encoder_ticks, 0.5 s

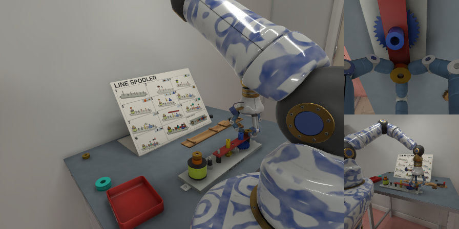R joints 29 53 -60 113 60 54 -61, 179 -409 847, 1 1 -100, 50 -87 0, 23, tips 0 -21 132, 16 9 131, -16 10 131. Torso joints 530. Base. Camera 131 288 1185, 43 -83 -35, -90 -43 -8
2374,2656,1360,3330,2736,2662,1352,23,0,-21,132,16,9,131,-16,10,131,530,0,0,2048

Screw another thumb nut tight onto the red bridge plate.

2359,2678,1333,3330,2764,2686,1537,25,0,-22,132,18,10,131,-18,11,131,529,0,0,2048
